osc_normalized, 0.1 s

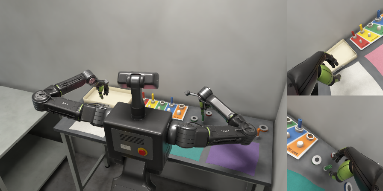R 485 -222 105, 0 0 -100, 100 0 0, 36, tips 15 21 124, 24 73 125, 7 73 125, -10 40 66, -21 39 59. L 378 396 161, 0 0 -100, -100 1 0, 29, tips 15 -25 125, 24 -68 125, 6 -69 126, -10 -40 66, -21 -39 60. Base. Camera -885 -416 1172, 76 32 -57, 36 -93 -5

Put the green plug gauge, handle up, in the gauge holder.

[0.002, -0.001, -0.031, 0.000, 0.000, 0.000, 0.51, 0.000, -0.044, 0.012, 0.006, 0.024, 0.006, 0.000, 0.017, 0.011, 0.000, 0.000, 0.006, 0.006, 0.000, 0.006, 0.000, 0.000, 0.000, 0.000, 0.000, 0.000, 0.40, 0.000, 0.000, 0.000, 0.000, 0.000, 0.000, 0.000, 0.000, 0.000, 0.000, 0.000, 0.000, 0.000, 0.000, 0.000, 0.000, 0.000, 0.000]
